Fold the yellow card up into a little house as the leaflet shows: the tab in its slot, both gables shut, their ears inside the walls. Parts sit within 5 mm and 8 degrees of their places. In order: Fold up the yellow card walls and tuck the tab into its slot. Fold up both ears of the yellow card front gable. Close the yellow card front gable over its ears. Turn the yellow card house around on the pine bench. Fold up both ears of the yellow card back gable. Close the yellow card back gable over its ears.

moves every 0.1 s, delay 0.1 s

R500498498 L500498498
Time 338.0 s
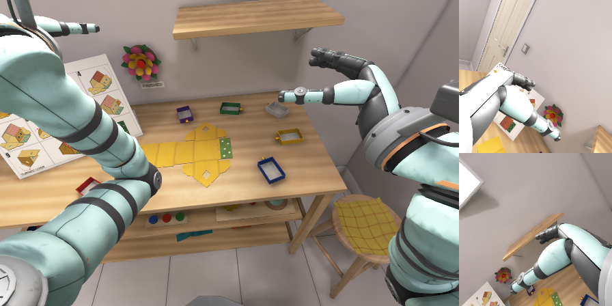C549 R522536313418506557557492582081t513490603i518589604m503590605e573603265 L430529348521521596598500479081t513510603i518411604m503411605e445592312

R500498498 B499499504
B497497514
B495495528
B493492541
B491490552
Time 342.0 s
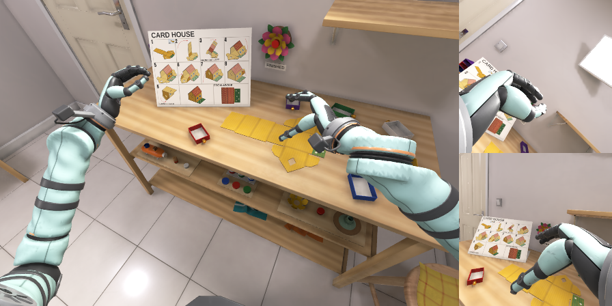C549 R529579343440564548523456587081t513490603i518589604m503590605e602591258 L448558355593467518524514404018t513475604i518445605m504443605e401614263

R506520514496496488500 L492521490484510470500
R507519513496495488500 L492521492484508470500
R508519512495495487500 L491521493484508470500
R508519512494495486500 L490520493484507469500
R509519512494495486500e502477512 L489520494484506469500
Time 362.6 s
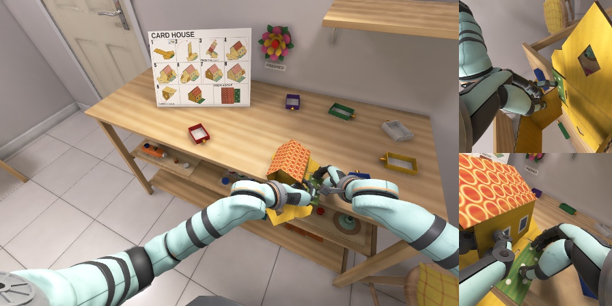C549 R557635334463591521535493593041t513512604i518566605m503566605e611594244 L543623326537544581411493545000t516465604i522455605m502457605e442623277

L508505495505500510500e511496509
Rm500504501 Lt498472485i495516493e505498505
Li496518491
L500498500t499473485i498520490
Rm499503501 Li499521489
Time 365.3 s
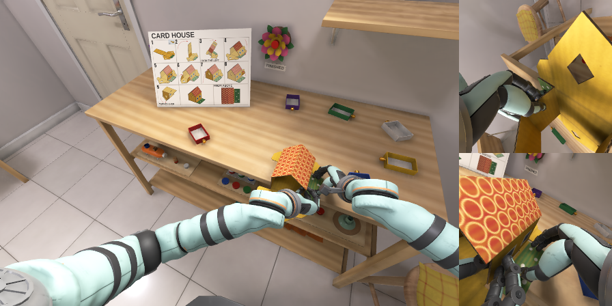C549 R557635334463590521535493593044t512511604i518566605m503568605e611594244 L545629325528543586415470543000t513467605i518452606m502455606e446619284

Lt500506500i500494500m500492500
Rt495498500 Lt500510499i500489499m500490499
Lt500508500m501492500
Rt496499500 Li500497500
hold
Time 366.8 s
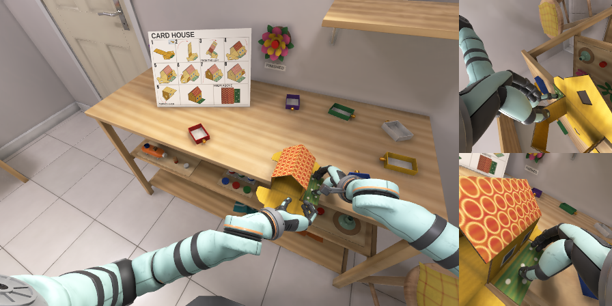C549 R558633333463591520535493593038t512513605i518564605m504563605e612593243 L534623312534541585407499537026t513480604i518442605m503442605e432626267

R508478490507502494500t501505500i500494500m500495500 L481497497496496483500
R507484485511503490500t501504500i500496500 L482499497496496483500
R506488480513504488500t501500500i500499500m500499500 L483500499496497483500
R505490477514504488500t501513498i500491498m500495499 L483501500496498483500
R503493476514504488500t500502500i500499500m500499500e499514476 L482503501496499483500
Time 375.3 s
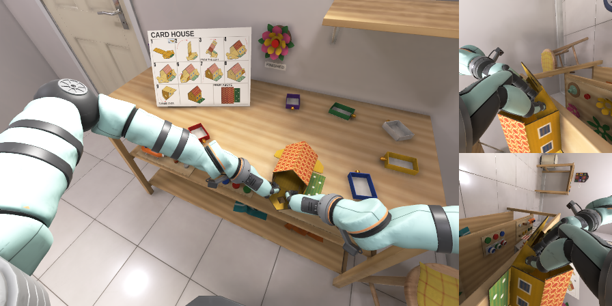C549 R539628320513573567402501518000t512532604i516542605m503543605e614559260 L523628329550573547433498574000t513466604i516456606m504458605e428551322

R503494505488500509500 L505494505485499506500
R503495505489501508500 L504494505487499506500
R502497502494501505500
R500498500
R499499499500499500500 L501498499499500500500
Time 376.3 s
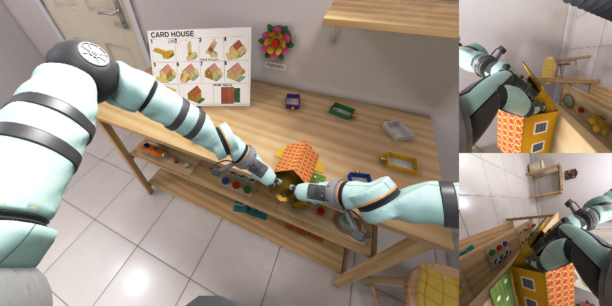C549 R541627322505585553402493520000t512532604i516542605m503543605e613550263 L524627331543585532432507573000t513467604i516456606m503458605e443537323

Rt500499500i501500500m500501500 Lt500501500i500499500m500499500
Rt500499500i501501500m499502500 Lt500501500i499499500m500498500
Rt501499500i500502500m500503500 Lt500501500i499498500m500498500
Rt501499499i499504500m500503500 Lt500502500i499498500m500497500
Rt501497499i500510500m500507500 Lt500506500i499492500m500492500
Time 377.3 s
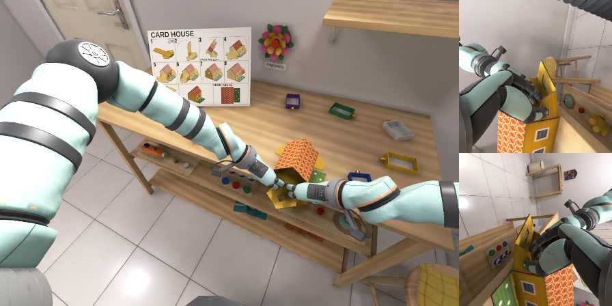C549 R541627322504585553402493520016t512524604i518553606m503551605e613550263 L524627331543585532432508573016t513477604i517449605m503448605e443537323

R501496497t500503501 L497497500e502496499
R500486492t500503500 L494492497t500497500i501500500
R499478486501500501500 L492487494
R498483480506502502500 L490482492
R499492479511503504500 L492477494499499499500
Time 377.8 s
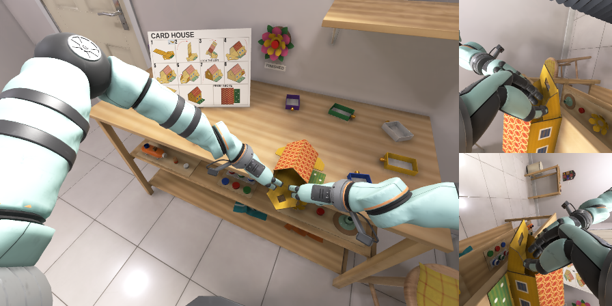C549 R541621317504583556403491521013t513527604i518552605m504552606e617549257 L521623330543585532432508573012t513473604i518449605m503448606e440532322

R502497480514504506500 L497472498496497498500
R503500482516505507500 L501470502494494497500
R503501483518505507500 L504472504493493497500
R502502485518505507500e504551456 L505476506492494498500
R500503486518505507500e498550457 L506482507492495503500
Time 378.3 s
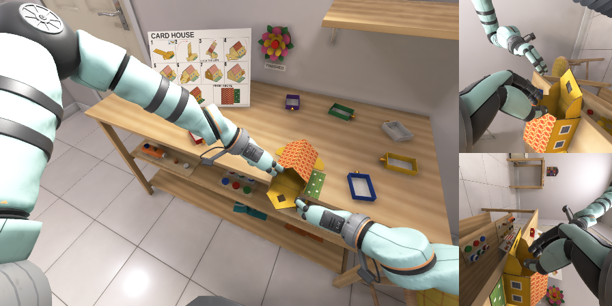C549 R542621309501566575406474523013t513527604i518552605m504552606e624570240 L521610331544586528426517565012t513473604i518449605m503448606e436525320

R498503486518505507500t500502500i500496500m500496499 L508487508493496507500
R497504486518505506500t500504500i500495500m500494499 L510490508494497509500
R494506486518505503500i500494500 L512490507494497510500e535485492
R491510486519505501500t500504500i500494500m500495500 L513491508494497510500e532491493
R488515487519506499500t500504500i500494499m500496500 L514492509494497509500e530496494
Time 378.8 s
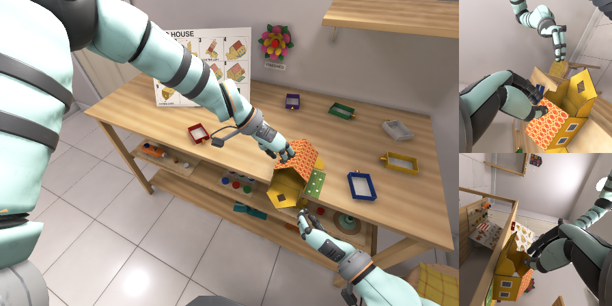C549 R540622302503538592411458520004t513530604i518547606m504547605e618595217 L526603335529594518419514557012t513473604i518449605m503448606e450514316

R486520488518506498500t500504500i500495499m500496500 L516493509494497509500e531501495
R485522490518505498500t500504500i500497500e474526492 L517494510494497510500e532505495
R484523495519504497500t500504500 L519495510494497509500e531510496
R484523501518503497500t501508497i499494498m500498499 L520496510494497509500e529515497
R483519513515502496500t502519492i498486494m500494497 L519497509495497508500e524518499
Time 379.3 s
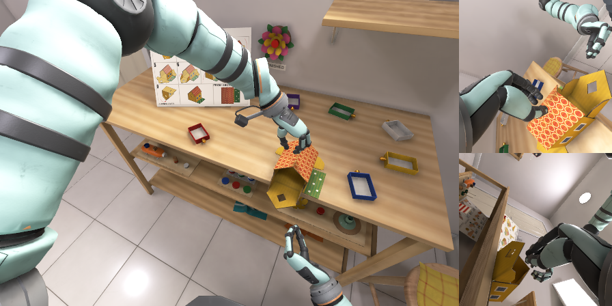C549 R533633298513504599412455513000t513534605i518543606m504542605e603613208 L536601341511599507415506552012t513473604i518449605m503448606e467515313

R482515522511501496500t502520491i498485494m500493497 L516498508496497506500e520519501
R484511522507501496500t502510496i498492497m500496499e486504517 L512497506497498504500e516518500
R489507516504501497500t501500501i497500500m500500501 L508498504498499503500e511516501
R494503508502500499500t501498500i499502500 L504499501499499502500
hold
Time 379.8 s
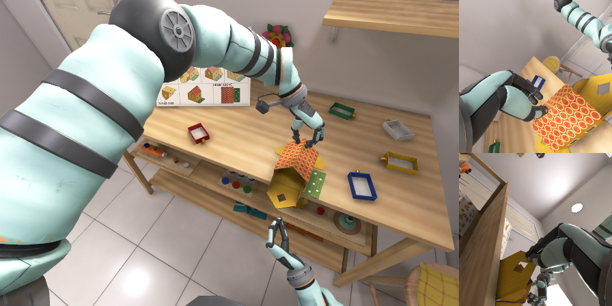C549 R526640307514486598409458508000t510537604i518541605m503542606e591620219 L543600344500600500412500548012t513473604i518449605m503448606e477523312

Ri501500500m500500499
Rt501502499m500499499
hold
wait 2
L498499499
hold
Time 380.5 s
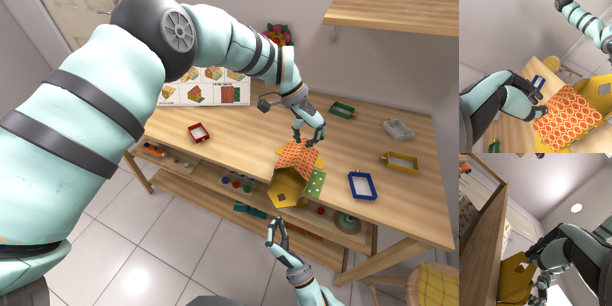C549 R526640308514487598409458508000t511536603i519540605m503542605e591620219 L543600344500600500412500548012t513473604i518449605m503448606e477523312

hold
Rt501501499i501501500
Lt500502501i500495501m500499500
L499498499t499517502i500479501m500488501
Lt499536498i500462496m500467498
Rt500501500 Lt498548489i500452487m500452490
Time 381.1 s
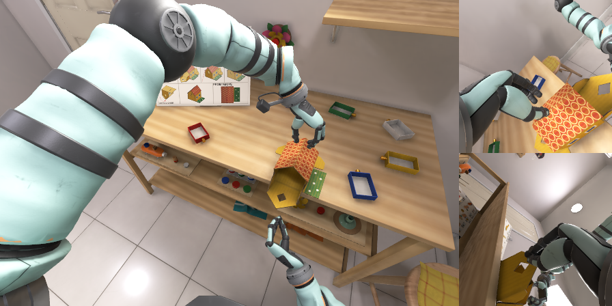C549 R526640308514487598409458508000t511536603i519539604m503541605e591620219 L543600344500600500412500548029t512481606i518437606m503442606e477523312

Lt500542484i500460484m500457487
Lt500527486
Lt501512491i500490493m501486492
Lt501505495m501493495
Rt500501499 Lt501501498i500501501m500498499
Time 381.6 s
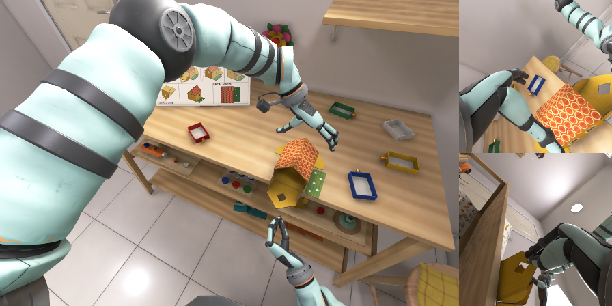C549 R526640308514487598409458508000t511536603i519539604m503541605e591620219 L543600344500600500412500548081t513530590i518390590m504391592e477523312

R500497501 L499505500t500496503i500505504m500505504
R500496502i501503501 L498515501m500505504e500517506
R500496503 L498524502t500496504i500506504m500505504e496525509
R499495503 L498529502e496530510
R500496503500501500500 L499531501t500498501e497532509
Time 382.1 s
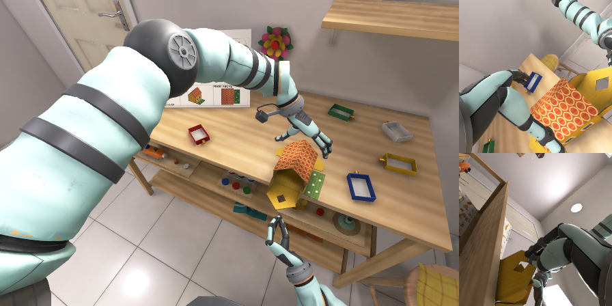C549 R526639310514487598409458508000t511536602i519540605m503541605e591620221 L542611346500600500412500548081t513526594i518397595m503396596e476533316

R501495503 L500527500t500498501e498529506
R500495502 L499523499i500502502m500502501e498525504
R499494502i500501500 L499518498t500500501i500500501m500499500e500521502
L499511498t500499501i500502501m500501501
L499503499t500492504i500506503m500503501
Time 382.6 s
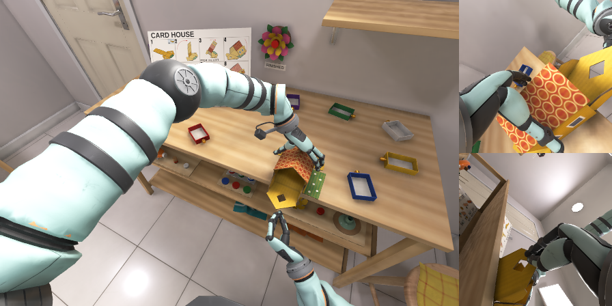C549 R526637311515487598409458508000t511536602i519540605m503541605e591620221 L543623346500600500412500548081t513524595i518398596m503397597e475543318

Lt500500499i500499499m500500499
L499499499500501500500t500501499i500499499m500501500
Lt500499502i500503503m500505504
Lt500492505i500510507m500511507
Lt500492505i500511507m500511507
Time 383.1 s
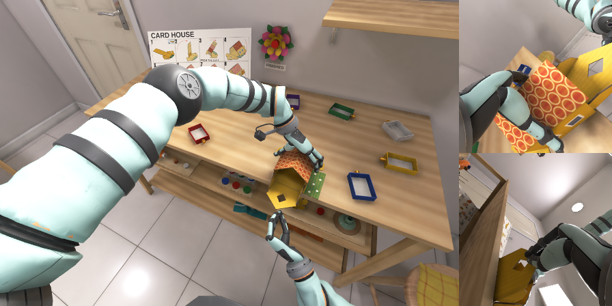C549 R526637311515487598409458508000t511535603i519539604m503541605e591620221 L543623346500600500413500549081t513522597i518401598m504401599e475544318

Lt500493504i500506503m500505503
Lt500501500i500505502m500499500
L498499499t500498499i500509503m500500499
R500496501 Lm500501500
R500491503 Lt500495501i500506502
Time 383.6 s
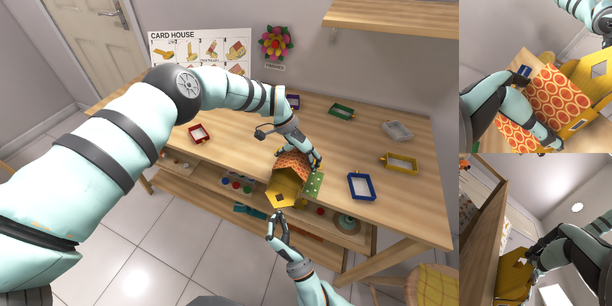C549 R526637311515487598409458508000t511535603i519539604m503541605e591620221 L543623346500600500413501549081t513520599i518407603m504407603e475544318

R500488504i501503501 Lm500501500
R501486504499500500500
R501485505
R501486506499500500500
R501487506498500500500
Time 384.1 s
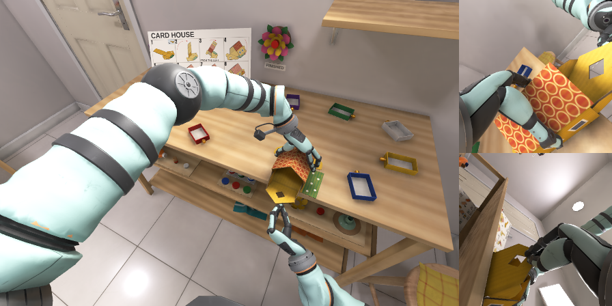C549 R527631314515488598409458509000t511535603i519540605m503541605e593618222 L543623346501600499413501549081t513518599i518407603m504408603e475544318

R502486506i500501500
R502486506498500501500
R502487507
R502488508499500500500
R503489509498500500500
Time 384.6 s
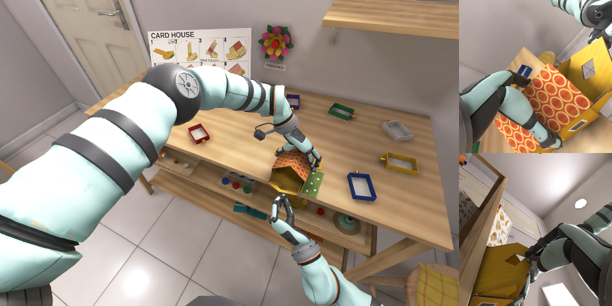C549 R528625318515492598410458510000t511535603i519539605m503540604e595617223 L543623346501600500413501549081t512518599i518407603m504408603e475544318

R503489510 Lt502496501i500504501
R503490510498500500500
R504491510498500500500m500501501
R505491510t500501499i501501500m500500501
R505492511498500500500
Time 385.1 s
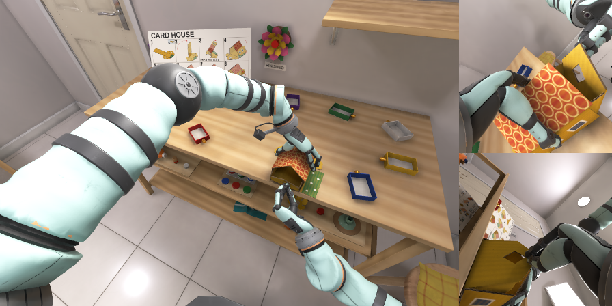C549 R531621323515495599410458512000t511535603i519539605m503540604e596616225 L542623346501600500413501549081t511517599i518407603m504408603e475544318

R506493511m500501501
R506494511498500500500
R505495512498500500500
R505496511498500501500i500503501m499503501 Lt503496502
R505497509
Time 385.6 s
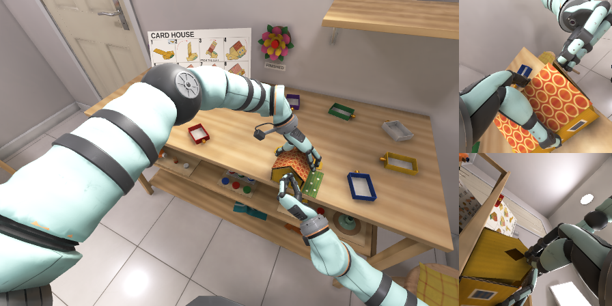C549 R534618329515499599410458513000t511534602i519538604m503539604e597614228 L542623346501600500413501549081t512517599i518407603m504408603e475544318

R504498507499500500500 Lt504494502i500506502m500501500
R504499507
hold
R503500505 Lt507494502
R502500505m500500502 Lt508493503i503507503m500501501
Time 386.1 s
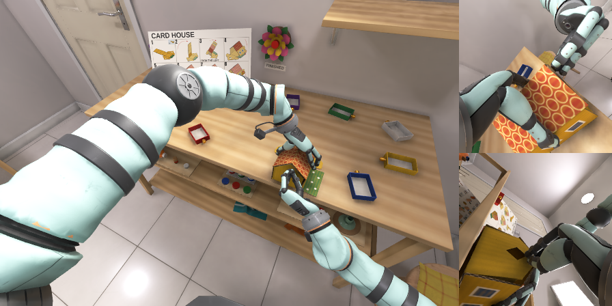C549 R535618331515499599410458513000t511535602i519540605m503541603e598614230 L543623347501600500413501549081t509516599i515407602m503409603e475545318

hold
Lt508491503i503508503m500502500
R501500502m500501502 Lt508491503i503509503
R500500500 Lt508490503i503510504m500503500
R498499498 Li503510504
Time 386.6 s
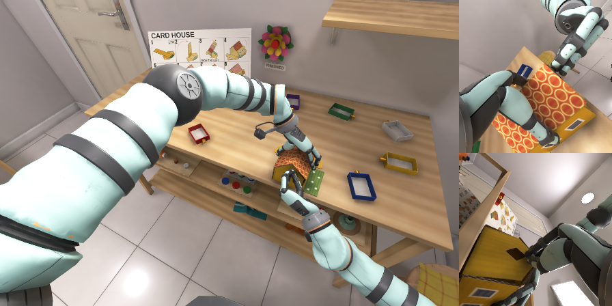C549 R535618331515500599410458514000t511535602i519540605m503540604e598614230 L543623346500600500413500549081t512514601i516408603m503410603e475545318

R496498495 Lt503490503i502510503m500502501
R496498495 Lt501489503i501510503m500503501
Lt499485503i500515504m500508502
Ri500501500 Lt499482503i500515504
Rt501501500 Lt499479504i501517504m500510502
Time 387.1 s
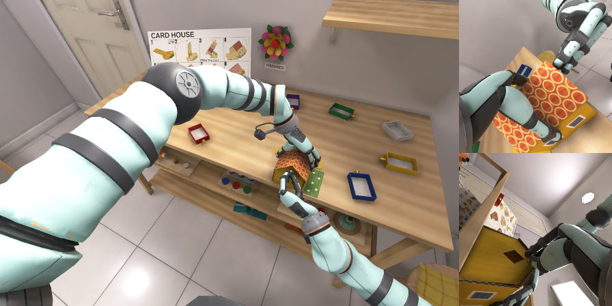C549 R534618330515500599410458514000t511535602i519540605m503541605e597614229 L542623346500600500413500549081t514512602i517411604m504412604e475544318

hold
Rm501499500 Lt499483503i501514503m500507501
Lt499485503i501511503m500506501
Lt499490502i500508502m500504501
Lt498494501i500506502m500502501
R500499501 Li500507502
R501499503500499500500m500499499 Lt498492501i501509502m500504500
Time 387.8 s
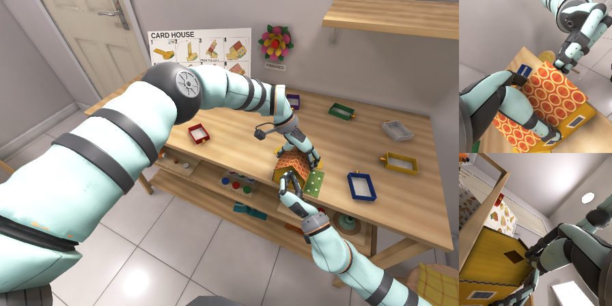C549 R534618330515500599410458514000t511534602i519539604m504541605e597614229 L542623346500600500413500549081t513512602i517411604m504412605e475544318

R502499505500498500500 Lt498490502i501511503m500506501
R502498505 Lt498489502i501512503
R501498504500499500500 Lt500488503i500513503m500507501
Lt502486503
R501499502 Lt503485503m500508501
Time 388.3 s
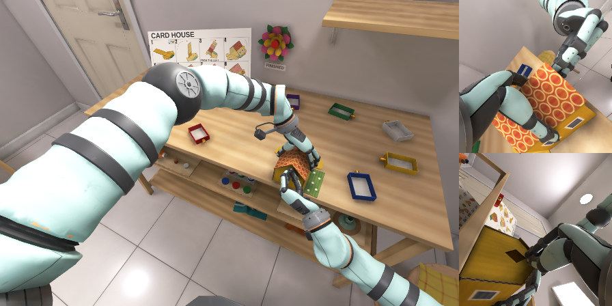C549 R535618332513500599410458511000t511534602i519539604m504541604e598612231 L543623346500600500413500548081t511512602i517412604m503412605e475544318

Lt503488503i501510503m500506501
Lt503493502i501507502m500504501
Lt503497501i501506502m500503501
L499501498500500500500t503493501i501508502m500504500
R501498503499501500500 Lt503492502m500505500
R502498506499502500500 Li501509502
R501499506500502500500t501504499i500501500
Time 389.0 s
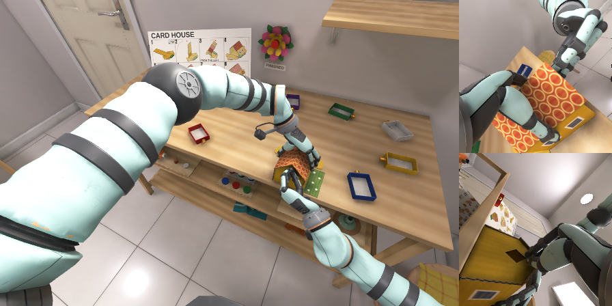C549 R535618332513500599410458512000t511534602i519539604m504541604e598613231 L543623346500600500413500548081t511512602i517412604m503412605e475544318

Rt502509498i499497499m500497500
R500499502500501500500t502510497i499496498m500497499 Lt504493502i501506502m500504501
Lt504496501i501505502m500503501
Rt502509498 Lt504499500m500502500
R500499494500500501500t502506499i499498499m500500499 Lt504498501
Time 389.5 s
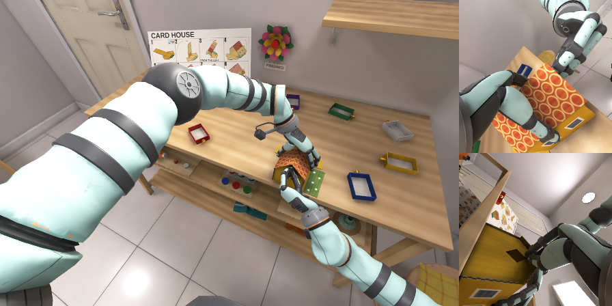C549 R535618333515500599410458514000t511537602i519539604m503541604e597613231 L543623346500600500413500549081t511512602i517411604m503412605e475544318

R500499483500500503500t502495501i499506501m500507501 Lt503492502i501509502m500504500
R496501471501500506500t501485502i500516502m499516502 L490500500500495500500t501485504i500512503m500505501
R492502464502500509500t501482501i500517501m500512500 L478499504500487500500t501485503
R486504466503500512500t501487501i499513500m501511500 L466499509500483500500t501491502i500510502
R480505471504500514500t501493500i499506499m501505499 L457500513500481500500
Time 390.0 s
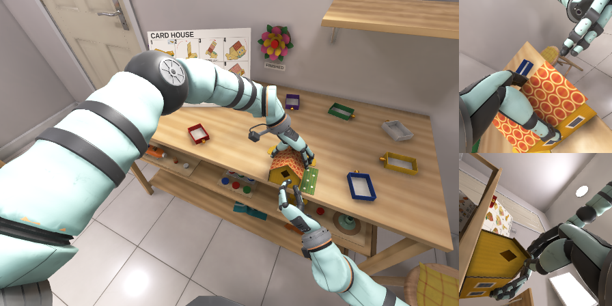C549 R532620319515500599417446513020t512523604i518556606m503555605e596617221 L534623348500600500406500534081t514511602i518411604m503412605e466538321

R476507477504500515500 L466500511500473500500t499492502
R476509481505499516500 L485500504500460500500t498491502i500511503m500506501
R480510485505499517500 L497499499500451500500t499489502i500512503m500507501
R485510489505500517500 L501499498500448500500t500490502i500510503m500506501
R491510493504500516500 L501500498500448500500t501494501i500507502m500504500
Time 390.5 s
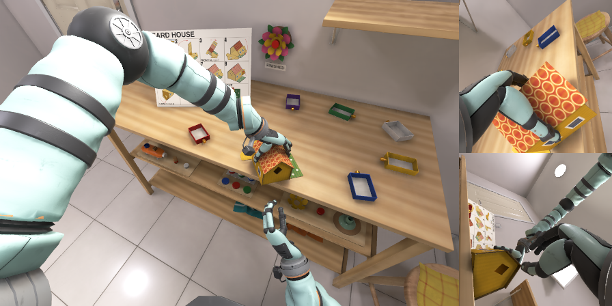C549 R522624309515497599435424507025t513520604i518558605m504558605e587622218 L526623351500600500405500469081t512512602i518412604m503412605e460527320

R496509496502500516500 L500499499500448500500t501497501i500506502m500503501e540482480
R499509499501501517500 L500499500501448500500t501493501i500510502m500505500e539491481
R500510501500501517500 L500499501501448500500t500490502i499511503m500506501e528501488
R500510501500501517500e489502500 L500499499501448500500t500488502e517513497
R501510502500502517500e477504499 L500500497500448500500t500491502i499509502e510523504
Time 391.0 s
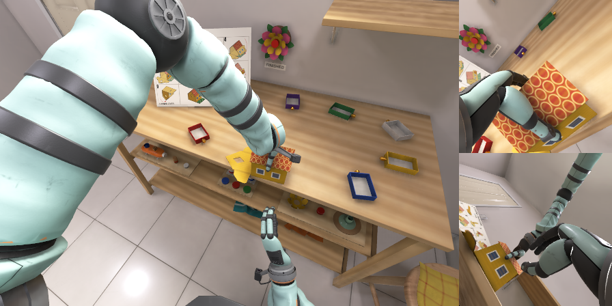C549 R520630308517499599463407505025t513520604i518558605m504558605e575626217 L526622352501600500474501403081t513512602i518412604m503413605e476519312

R502510503500502517500 L500500498500448500500t500491502e509529505
R503511504500502517500 L500500498499449500500t500488503i500512503m500507501
R505510505500501516500 L501500497499449500500e527528492
R507509506500501515500e489500509 L502499497500448500500t500487503e524534492
R505507505500501511500e495500510 L497500499500457500500t500491502i500508502m500505501
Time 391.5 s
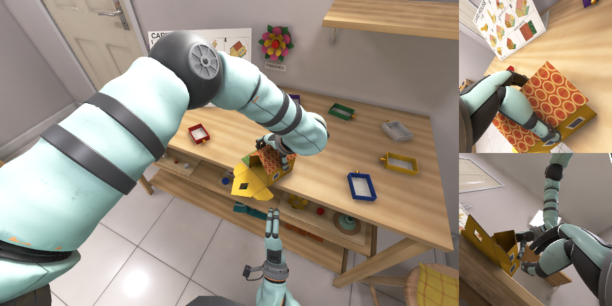C549 R523637311519504598494400505026t513520604i518558605m504558605e564628217 L525623352500600500566500425081t513513602i518412605m504413606e484532312

Re498500505 L489500503500471500500t500495501i500506501m500503500
L488500503500484500500t500497500i499506501m500502500
R499498499 L493500501t500499500i499505502
L498499500500499500500t499500499m500501500
L500499499t499501499i500504501
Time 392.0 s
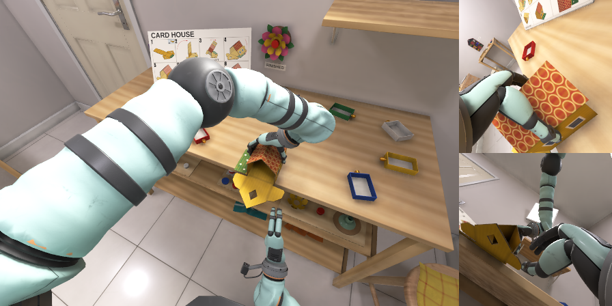C549 R524638312519505598501400505026t513520604i518558605m504558605e562628220 L522623353500600500589500455081t513513601i518412604m504413605e488540311

Lt500495501i500507501m500502500
Lt500487503i500510502m500504500
R500499502 Lt500482504i500512502m500506500
R502499509 Lt500485504m500505501
R503498516 Lt500487503i499511502m500504500
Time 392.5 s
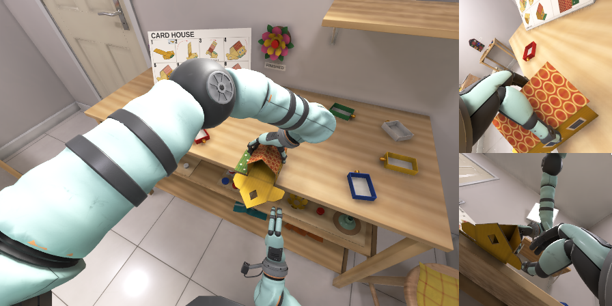C549 R524639313519505598501400505026t513520604i518558605m504558605e562628220 L522622353499600501589501455081t513513601i518412604m504414605e488540311

R503498520 Lt500489502i499509502m500503500
R503499520 Lt500491502i499507501m500502500
R504499517 Lt500493502i500506502
R503498513t500503500i500497500m500497500 Lt500496501i500504501m500501500
Rt500505500i500495500m500495500 Lt500499500i500501500m500501500
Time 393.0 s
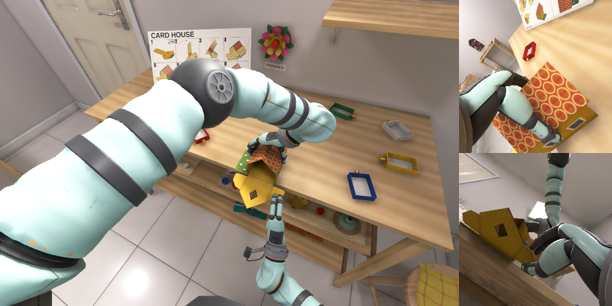C549 R526638323519505598501400505025t513520604i518558605m504558605e561627228 L522622353499600501589501455081t513514601i518412604m504414605e488540310

Lt500501500i500499500m500499500
Rt500504500i500495500m500495500 Lt500501499i500499500m500499500
Rt500503500i500495500m500495500 Lt500501499i500498499m500498500
Rt500503500i500495500m500495500 Lt500502499i500497499m500497500
Rt500504500i500495500m500495500 Lt500505497i500491495m500492497
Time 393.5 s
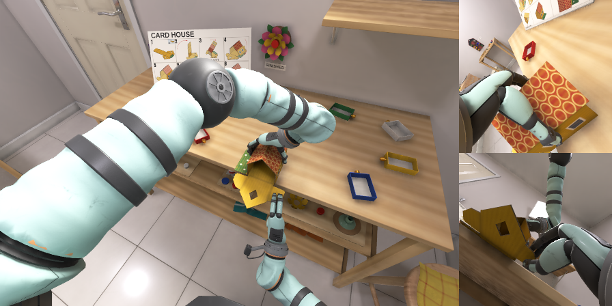C549 R526638324519505598501400505011t513526604i518550605m504550605e561626229 L522623352500600500589500455081t513516600i518409604m504412605e488540310

Ri500495500m500495500 Lt503509495i500489493m500487493
Rt500504500i500495500m500495500 Lt500506497i500493495
Rt500504500i500494500m500495500 Lt499502499i500495496
Rt499504500m500496500 Lt498498501i500497497
Lt499498500i500497497
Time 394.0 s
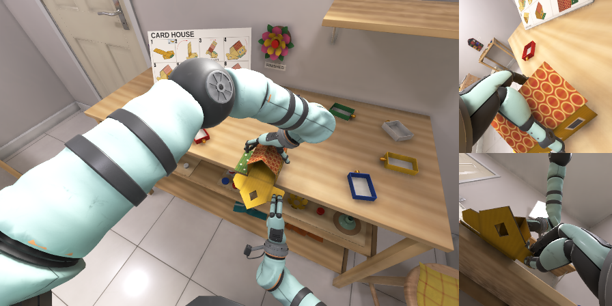C549 R526638324519505598501400505001t513531604i518544606m504544606e561626229 L522623352500600500589500455081t513523597i518402600m504399599e488540310

Rt500507497i499494497m500498498 Li500497497
Rt502515494i499490496m500496497 Li500497497
Rt503520491i499487494m500494496 Li500497497
Li500497497
Ri499486494m501493497 Li500497497
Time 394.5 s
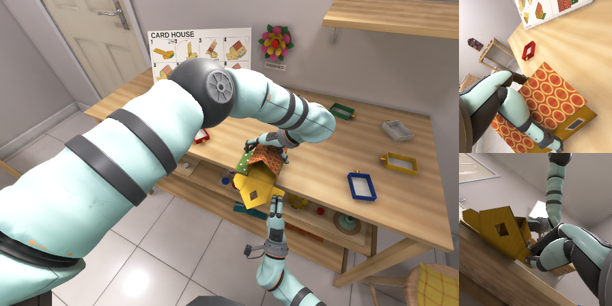C549 R526638324519505598501400505000t513533604i516543605m503543605e561626229 L522623352500600500589500455081t512521597i517402600m504399598e488540310

Rm501494497 Li500497497
Li500497497
Li501497497
Li501497497
Li501497497
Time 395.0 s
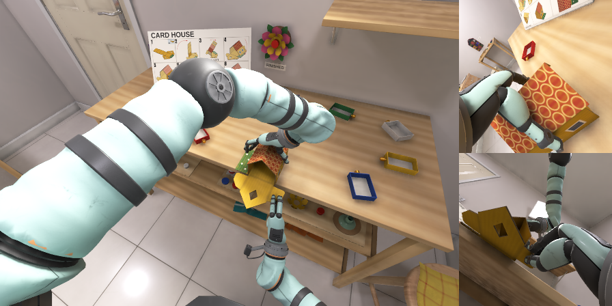C549 R526638324519505598501400505000t514532604i519542605m503543605e561626229 L522623352500600500589500455081t512521597i518402600m504399598e488540310

Li500497497
Li500497497
Li500497497
Li500497497
Li500497497
Li500497497
Li500497497
Li500497497
Li500497497
Li500497497
Li501497497
Li501497497
Li500497497
Li500497497
Li500497497
Li500497497
Li500497497
Li500497497
Li500497497
Li501497497
Li501497497
Li501497497
Li500497497
Li500497497
Li500497497
Li500497497
Rt502519492i497486493 Li500497497
Li500497497
L499496499i500497497
L499485499i500497497
L499474499500501500500i500497497
L499472498500508500500i500497497
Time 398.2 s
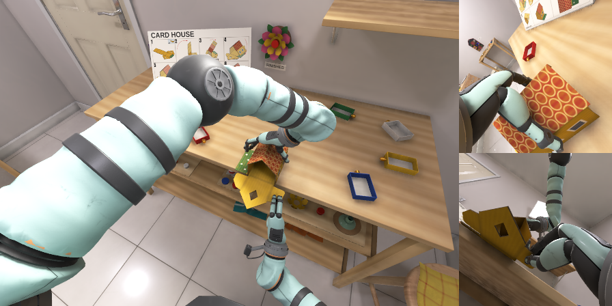C549 R526638324519505598501400505000t513532604i517542605m503542605e561626229 L522619352500600500589500455081t512521597i517402600m504399598e487535310

L499474496500516500500i500497497
L499475493500523500500i501497497
L498478492500528500500t500498502i501506503m500504503
L497485493500530500500t500492505i500513505m500509506
L497491495500531500500t500489506m500512506
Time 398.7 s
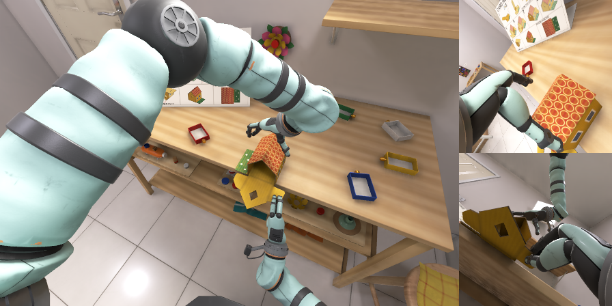C549 R526638324519505598501400505000t513532604i517542605m503542605e561626229 L521606350500600501565500424081t512521598i518405602m504400600e476520312

L496494496500531500500t500490505m500513504
L496495497499531500500m500506502
L495495498500531500500t500496502m500503501
L495495498500531500500m500503500
L495496498500531500500t500498501m500503500
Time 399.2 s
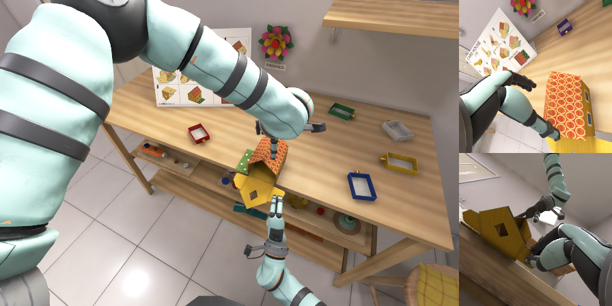C549 R526638324519505598501400505000t513532604i517542605m503542605e561626229 L519604348500600501510501401081t512509604i517415605m504413605e459517316

L494497499500531500500t501497501
L494497499500532500500i500502501
L493498498500531500500t500494501i500505501m500502500
L493498498500531500500t500499500i501500500m499500500
L492498498501530498500t500498500i500501499m500503500
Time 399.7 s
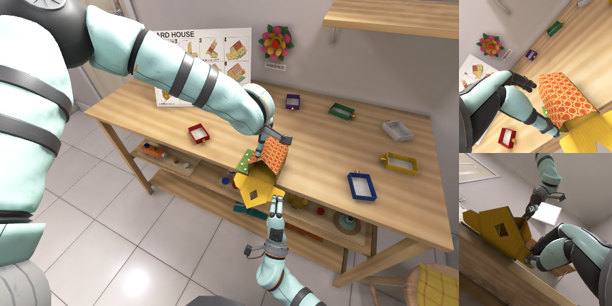C549 R526638324519505598501400505000t513532604i517542605m503542605e561626229 L517603348500600501457501410077t513506605i517417606m504416605e443520319

L489499496505526491500t500494499i500505499m500508500
L485500495509522484500t500489500i500511500m500512500
L481501494511520479500t500489500i500512500m500512500
L479502493511519477500t500489500i500512500m500512500
Rt502519492i500487494m501495498 L477503493511518477500t500489500i500511500m500512500
